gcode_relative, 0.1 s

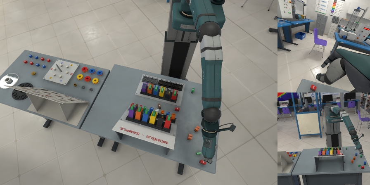R 856 112 196, 17 39 -90, 91 -41 0, 13, tips 15 27 124, 15 67 125, 6 43 75. Base. Camera 1026 -186 1044, -51 -10 -86, -11 99 -5

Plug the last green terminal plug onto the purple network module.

G91 G1 X0.0 Y-0.1 Z-5.0 A0.0 B0.0 C0.0 S13.6
